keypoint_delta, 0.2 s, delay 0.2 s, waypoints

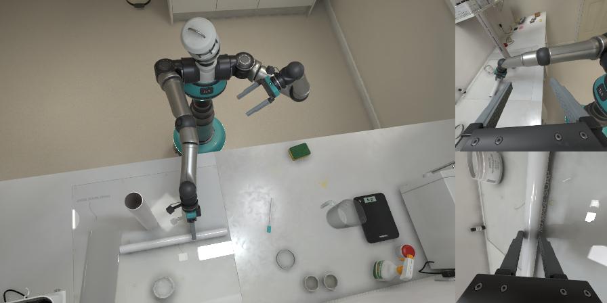R 8 1356 163, 13 75 -65, -13 66 74, 31. L 186 1033 622, -77 49 -40, -36 19 91, 80. Camera 1392, 11 92 37, 99 -11 0

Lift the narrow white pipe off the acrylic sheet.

R499495507515515518509505514 L500500500
